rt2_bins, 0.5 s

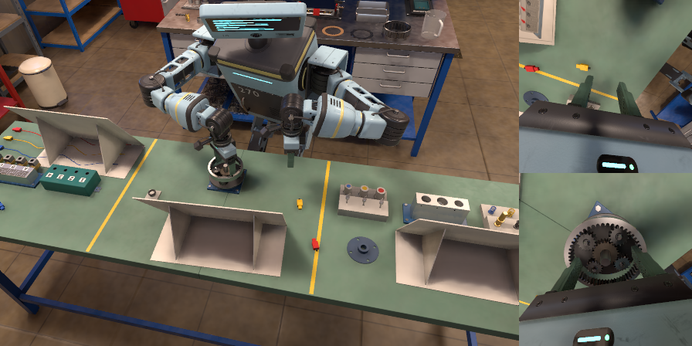R 440 28 75, 1 0 -100, -45 -90 -1, 89. L 382 263 168, -1 0 -100, -90 -44 1, 44. Base. Camera 1221 633 1055, -60 -35 -72, -48 88 -3

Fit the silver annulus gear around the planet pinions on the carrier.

0 128 127 126 128 128 128 30 128 128 128 128 128 128 153 128 128 128
